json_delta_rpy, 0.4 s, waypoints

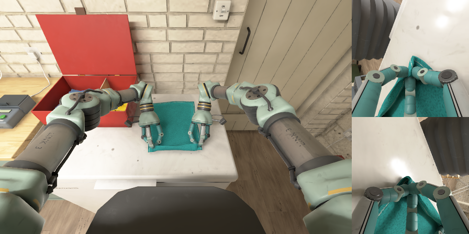R 461 -99 24, -72 15 -68, -27 84 47, 2, tips 0 -9 143, 7 -1 142, -7 7 143. L 452 100 25, -72 -16 -68, 26 84 -47, 5, tips 0 10 143, 9 -6 144, -9 -5 143. Base. Head 0 48. Camera 107 0 601, 66 0 -75, 0 -100 0

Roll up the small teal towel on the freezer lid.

{"right": {"position": {"x": -1.6, "y": -1.8, "z": 0.4}, "grip": 0.10, "thumb": {"thumb_x": 0.0, "thumb_y": 16.4, "thumb_z": -10.8}, "index": {"index_x": -23.1, "index_y": -7.2, "index_z": -16.7}, "middle": {"middle_x": 22.7, "middle_y": -16.9, "middle_z": -19.7}}, "left": {"position": {"x": -1.5, "y": 0.4, "z": -0.3}, "grip": 0.10, "thumb": {"thumb_x": 0.0, "thumb_y": -17.8, "thumb_z": -11.0}, "index": {"index_x": -25.1, "index_y": 14.5, "index_z": -20.7}, "middle": {"middle_x": 24.8, "middle_y": 14.3, "middle_z": -20.1}}, "base": {"forward": 0.1, "left": -0.1, "turn_left": 0.0}}
